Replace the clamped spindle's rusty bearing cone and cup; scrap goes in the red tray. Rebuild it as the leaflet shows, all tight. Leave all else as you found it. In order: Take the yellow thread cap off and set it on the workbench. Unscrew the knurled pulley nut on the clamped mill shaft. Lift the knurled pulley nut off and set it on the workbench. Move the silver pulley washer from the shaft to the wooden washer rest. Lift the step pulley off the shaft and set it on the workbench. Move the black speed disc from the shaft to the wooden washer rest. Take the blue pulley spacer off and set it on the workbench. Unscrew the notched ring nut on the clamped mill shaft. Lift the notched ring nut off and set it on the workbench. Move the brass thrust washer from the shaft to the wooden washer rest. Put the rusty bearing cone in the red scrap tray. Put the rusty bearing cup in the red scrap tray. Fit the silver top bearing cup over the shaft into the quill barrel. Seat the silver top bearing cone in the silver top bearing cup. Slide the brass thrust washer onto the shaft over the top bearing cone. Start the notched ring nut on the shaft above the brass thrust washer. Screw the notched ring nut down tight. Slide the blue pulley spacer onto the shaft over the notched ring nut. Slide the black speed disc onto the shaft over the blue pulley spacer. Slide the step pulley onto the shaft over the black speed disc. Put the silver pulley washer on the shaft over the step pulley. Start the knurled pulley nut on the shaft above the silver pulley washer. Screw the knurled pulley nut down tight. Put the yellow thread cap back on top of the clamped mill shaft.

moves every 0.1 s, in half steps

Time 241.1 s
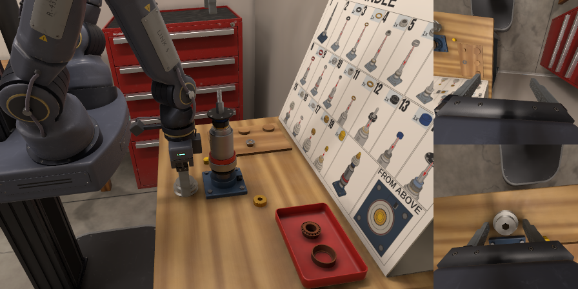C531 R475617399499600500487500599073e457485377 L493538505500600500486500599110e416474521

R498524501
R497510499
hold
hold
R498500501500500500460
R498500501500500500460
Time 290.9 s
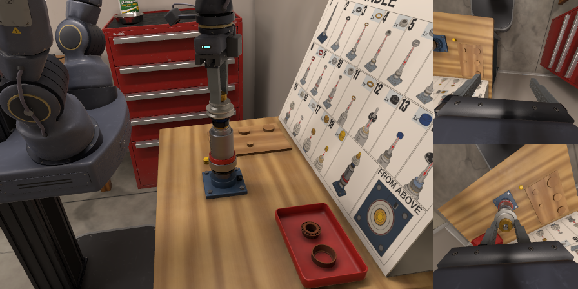C531 R497565402500600500532500595037e432474371 L493538505500600500486500599110e416474521

R498500501500392500500
R497498499500390500500
R497498499500392500500
R498498501500394500500
R498500501499392498500
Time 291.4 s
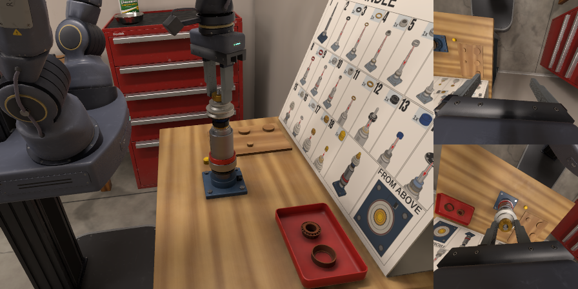C531 R497565402500600500430500571037e433475369 L493538505500600500486500599110e416474521

R498498501499392498500
R497498499500394500500
R497498499500392500500
R498500501500390500500
R498500501500390500500e507508486
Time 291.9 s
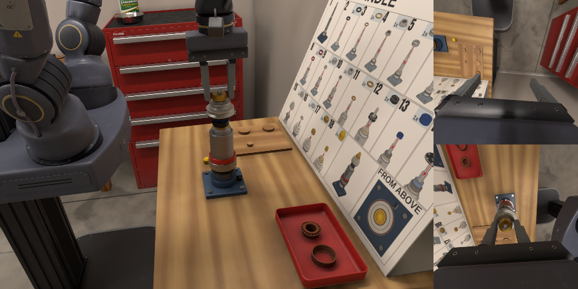C531 R497565402500600500402500479037e433476367 L493538505500600500486500599110e416474521

R500498500500392500500
R499498498500392500500
R497498499500392500500
R496500500500392500500
R498500501500392500500
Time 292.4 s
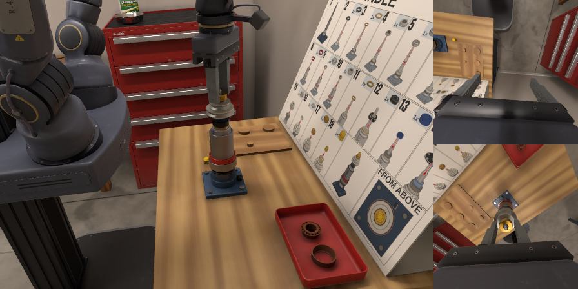C531 R497565402500600500465500406037e435478365 L493538505500600500486500599110e416474521

R498498501500398500500
R498498501500436500500
hold
R498498501502496499500
R497498499502500499463
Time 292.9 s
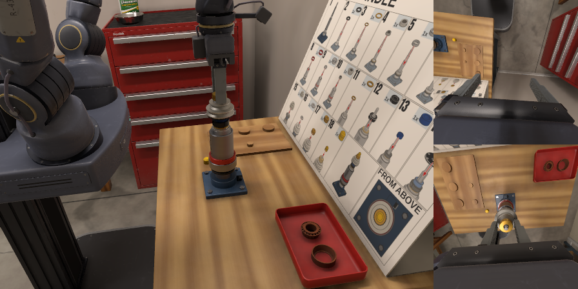C531 R497565402500600500514500401037e435478363 L493538505500600500486500599110e416474521

hold
hold
hold
hold
hold
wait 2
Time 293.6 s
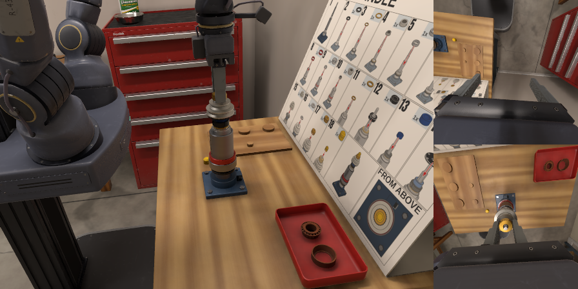C531 R497564402500600500513500401029e435478363 L493538505500600500486500599110e416474521

R498500501500544500500
R498500501500588500500
R498500501500606500500
R498500501498606501500
R498500501498606501500
